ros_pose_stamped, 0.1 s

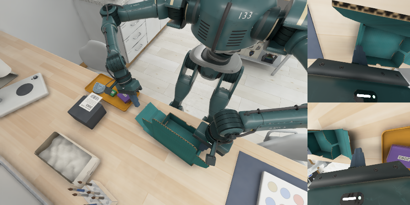R 460 -215 69, 16 41 -90, 1 -91 -42, 0. L 506 119 73, 6 -8 -100, -14 -99 7, 0. Base. Camera 730 66 646, -45 -31 -83, -50 86 -5
right_pose: {position: {x: 0.4598, y: -0.2149, z: 0.0685}, orientation: {x: -0.974, y: 0.012, z: -0.077, w: 0.213}}
right_gripper: {position: 0.0000}
left_pose: {position: {x: 0.5061, y: 0.1187, z: 0.0734}, orientation: {x: 0.997, y: -0.068, z: 0.031, w: 0.037}}
left_gripper: {position: 0.0000}
base: {forward: 0.0000, left: 0.0000, turn_left: 0.000}

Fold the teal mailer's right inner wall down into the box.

right_pose: {position: {x: 0.4613, y: -0.2056, z: 0.0487}, orientation: {x: -0.969, y: 0.052, z: -0.072, w: 0.233}}
right_gripper: {position: 0.0001}
left_pose: {position: {x: 0.5068, y: 0.1195, z: 0.0664}, orientation: {x: 0.997, y: -0.067, z: 0.031, w: 0.036}}
